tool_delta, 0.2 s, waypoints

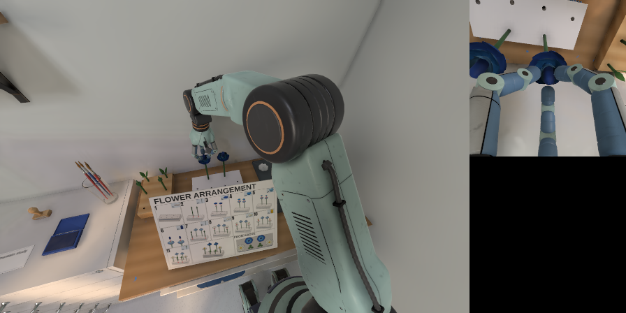R -132 482 469, -8 100 4, -99 -8 15, 20, tips 0 -18 146, 16 9 146, -16 9 146. Base. Camera 1509, 0 72 69, 100 0 0

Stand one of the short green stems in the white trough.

R500500496500500500504t500496500i503502500m497501500 B500500500
